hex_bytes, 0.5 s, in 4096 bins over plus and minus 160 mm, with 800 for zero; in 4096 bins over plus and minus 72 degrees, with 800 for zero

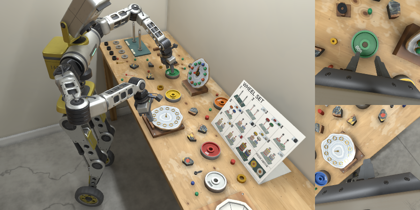R -12 916 929, 30 95 -2, -9 1 -100, 0. L 104 1015 1501, 20 96 18, 57 3 -82, 44. Base. Camera 1088, 1 66 75, 100 -2 0

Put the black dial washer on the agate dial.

800800800800800800FE3C2840E98C81E894746992800800800
